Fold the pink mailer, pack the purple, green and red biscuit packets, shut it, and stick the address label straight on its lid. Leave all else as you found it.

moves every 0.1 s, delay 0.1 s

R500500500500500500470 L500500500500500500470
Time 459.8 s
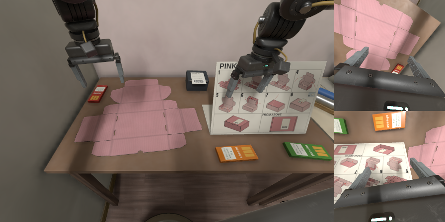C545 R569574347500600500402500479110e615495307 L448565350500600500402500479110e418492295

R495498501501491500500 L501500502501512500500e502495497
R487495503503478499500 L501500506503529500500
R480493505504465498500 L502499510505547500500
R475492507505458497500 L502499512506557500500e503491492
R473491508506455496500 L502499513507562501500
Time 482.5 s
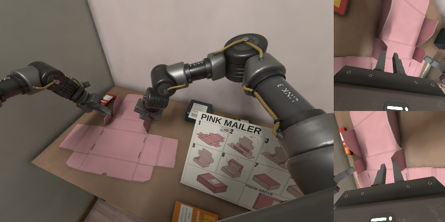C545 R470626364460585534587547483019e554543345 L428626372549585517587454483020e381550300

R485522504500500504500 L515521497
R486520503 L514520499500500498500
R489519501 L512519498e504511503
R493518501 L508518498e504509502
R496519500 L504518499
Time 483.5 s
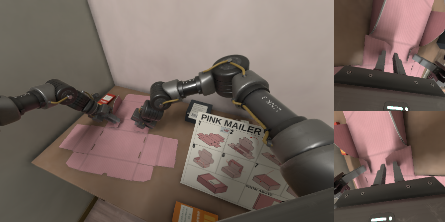C545 R464640365458584535585550483020e550555344 L435640371552584516585450483020e384559301

hold
R502478500500500499500 L497478500
R507457497500500498540e503463501 L491457500500500502540
R521446486499500492540 L473446495502500508540
R536455472497499486540 L454455488503500514540
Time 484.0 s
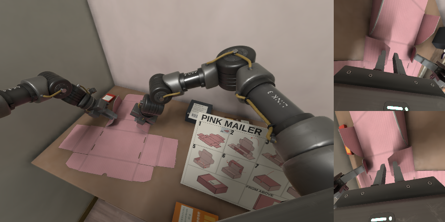C546 R466630364459585534586548483021e551549344 L433630370551585517586452484021e382554300

R548476460497499484540 L438476480503500515540
R554498452497500485540 L430498474502500514540
R554520450497500485534e497493498 L430521471502500515540
R550533451497500483500 L435533471502500517529
R544539455497500482500 L443539473503499517500
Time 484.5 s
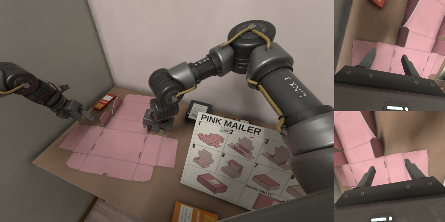C545 R492628341484594530596522482090e551534343 L398628358524594522596479482084e366542286

R536540462497500484500e467509496 L453539477503499515500
R523536476497500489500e470510495 L472536485502500510500
R510529489 L488529493500500505500
R503519498499500498500 L499518499
R501510500 L502509501
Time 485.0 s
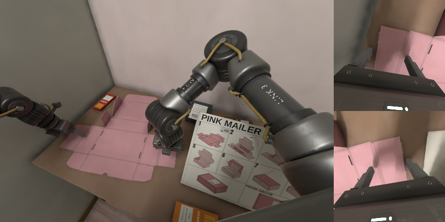C545 R502643330499596527598506482090e542539342 L385643351510596524598494482090e362548281

R498503500 L504503500
R494500500 L506500498
R492500501 L507500498
R493500501 L507500499
R495499501500500498500 L505499500501500502500
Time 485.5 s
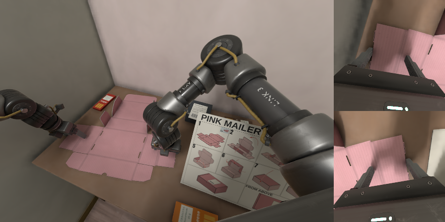C545 R500644331500596526598505482091e540541342 L387644351510597524598495482090e363550282

R496497501499500496500 L505497499501500504500
R495495501499500494500 L505495499501501507500e504491505
R495493501499500493500 L506493499501501507500e507490508
R494489501500500498500 L508489500
R492484501501500504500 L509485499499500496500
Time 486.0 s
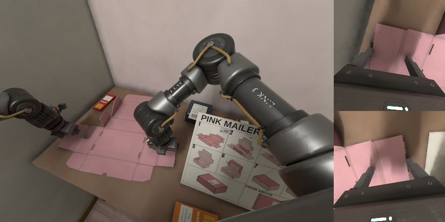C545 R500643331511596524598494482092e534540340 L388643351499596526598506482092e364547284

R491480501502500510500 L511481498498500489500
R489477501503500515500 L512478498498501485500
R486477502503500518500 L515477498497501483500
R484477503503500519500 L517478498496501482500
R481479504503500518500 L519480498496500482500
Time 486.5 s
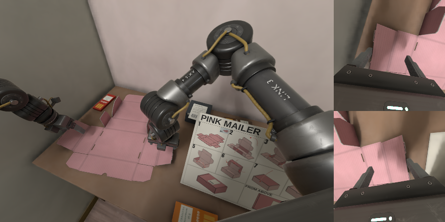C545 R496633332493596528598512482092e541533341 L391632350516596524598488482092e361543280

R479483504503500516500 L520484497497500484500
R477487505502500514500 L522488497498501486500
R477490505502500513500e513508503 L521492497498501487500
R484496504 L515497498
R492501502 L507502499498500495500
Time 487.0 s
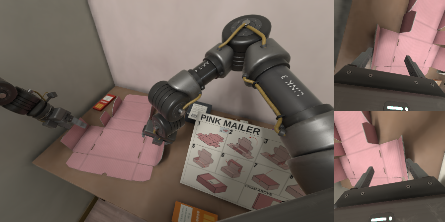C545 R487623333474591532593533483090e549530343 L399623349536591521593467483090e359542278

R496503502500500503500 L503504500
hold
hold
hold
R509506499499500495500 L489507503501500505500
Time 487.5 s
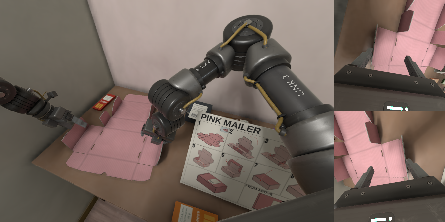C545 R487623333472591532593534483090e549531343 L400623349537591520593466483090e359542277

R521507497497500487500 L476508505502500513500e503491503
R524501496496500482500 L473502505503500518500
R518490497496500482460e480473489 L479490502503500518495
R503474501497497489460e489467488 L493476491501500513500
R484465508496493497460e502471491 L505468477499500507500
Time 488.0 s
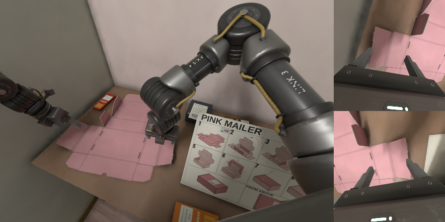C545 R495622331494596527598511483090e544525339 L391622350515596523598489482085e361537278

R459475519492486504460e507492499 L521478461495499504500
R440493529488479507460e497513504 L534495449491498505500
R430509537486475508460e484528505 L542508444489497505500
R431516538485473509460e471533502 L543513446489497505500
R440523534486474509473e464534498 L541518451491498504500
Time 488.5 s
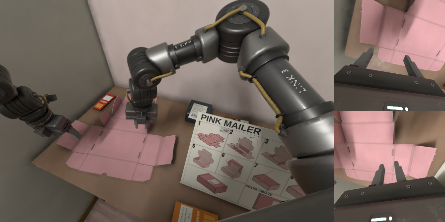C545 R470616344482598506598517511020e542523338 L404617328505599513599496486085e361530276

R451527530487477509500e458534493 L537521458493498504500
R460534528490480508500e451540487 L537525461493498503500
R466542525492485506500 L540528460492499503500
R472547519495489505500 L541532459492499503500
R483543510 L535535464494499503500
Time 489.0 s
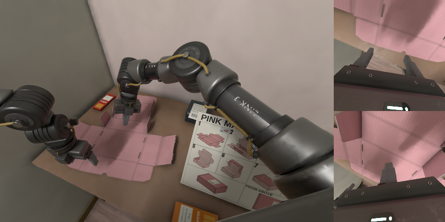C545 R449632358473594478586533538000e519543333 L424629307498600501599502489085e371533289

R493535504 L527536472496499502500e531528528
R499527501501500500500 L515532484497499501500
R500520500 L506525494
R499511500 L500515499
L499508500
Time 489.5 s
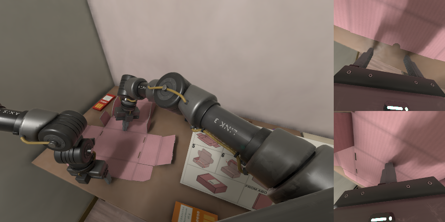C545 R445645360472593477584535541000e508559327 L433644298495600495599504490085e383546301

hold
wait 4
L499500502
hold
L499501502
hold
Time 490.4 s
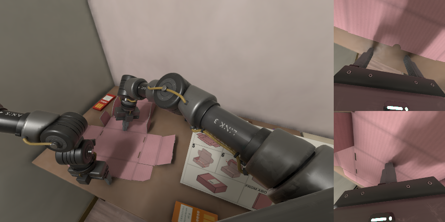C545 R445644361472593478584535541000e508559327 L433645298496600495599504490085e382547301

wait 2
L500500506
L501500510
L502501513
L502501511
L501500508500499500500
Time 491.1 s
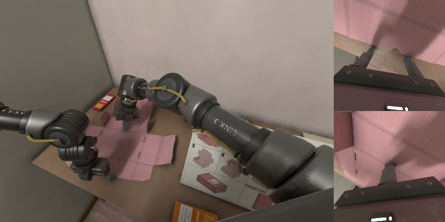C545 R445644361472593478584535541000e508559327 L433645301496600494599504490085e383547302

L501499506501498500500
L501498504502496497500
L501497503503494494500
L500496503502494490500
L500495504502495488500
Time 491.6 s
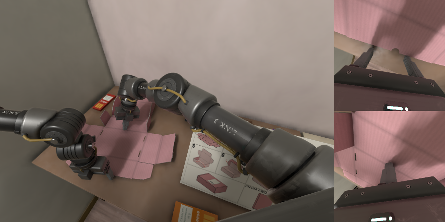C545 R445644362472593479584535541000e508559327 L434644301503600495600497495085e378548298

L500495505502497486500
L501495506502500486500
L499496510503507490500
L498496513506513494500
L498498511512514497500
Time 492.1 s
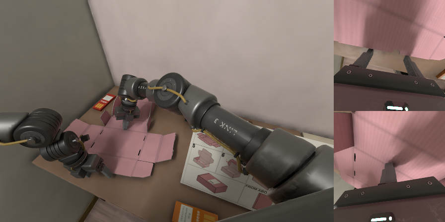C545 R446644362472594479584535541000e508559327 L434642303521598496597479485085e367549287

L498499508518510498500
L500499506523507498500e483507480
R499507493 L501499507524504498500
R499503491 L502499508523502499500
R498498486498500500500 L503499510522500501500
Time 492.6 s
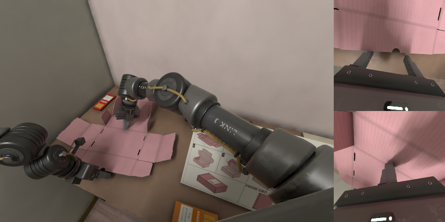C545 R446644362472594479584534541000e508559327 L433642304523594523594484470085e361552280

R496500476500500501500 L504499510516498503500
R496502471502501502500 L504498508509496504500
R496509474502500503500 L505494508504495504500
R496515480 L505490510503495505500
R496515487 L505485515501495505500
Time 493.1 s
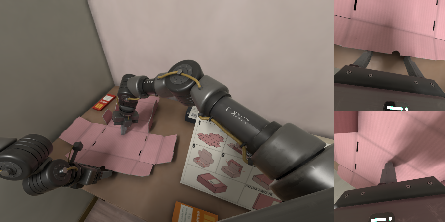C545 R444644353469594483584535542000e516554333 L433640307514589542597496475085e365554286

L505482520500495505500
R498512494 L504481523499496503500
R498512494 L504483525498497501500
L504487526498498500500
L504492527498499500500
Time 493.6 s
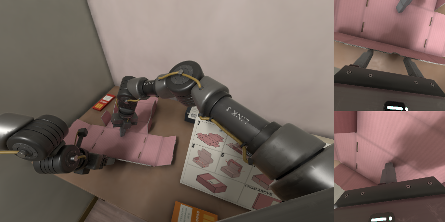C545 R444645352469593483583536542000e516554333 L436632317508591541598500482085e375541295

R499512495 L504497528498500500500e506494504
L504502529497500500500e507497505
L504507528
L503511526498500500500
L503515522499499500500
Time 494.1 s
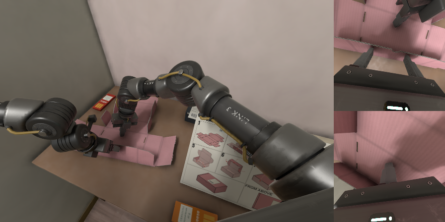C545 R444644352468593483583536542000e516554333 L438632328507592537598500481085e378540297

L502517519
L502520516
L500520513
L499516510
hold
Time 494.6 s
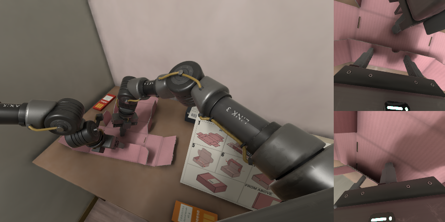C545 R444645353468593483583536542000e516555334 L439639335508593537598500481084e380546300

hold
hold
hold
L495483492498494499500
L489463480495488498466e496462493
L473455473493484498500
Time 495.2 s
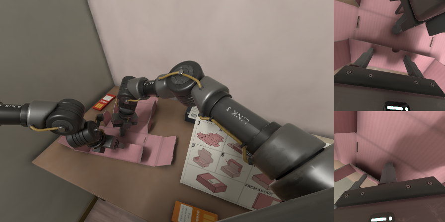C545 R443644352468593483583536542000e516554333 L439638334507593536598499483085e380546299

R500512496499500499500 L458463473492483498500
R500512496 L445474475492483497500
L439482477492483497500
L436494482492482497500
L435506487491482497500e466506454
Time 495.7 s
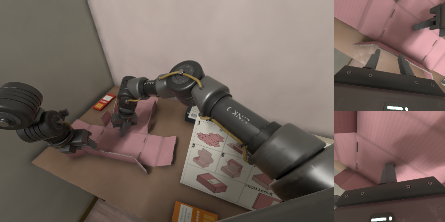C545 R444644352468593483583536542000e516554333 L419621321503596526599494511050e365531282

L436515492491482496500e473511460
L439521496492482496509e479513467
L457533499495483497500
L478542505497482498525
L495535516498476497500
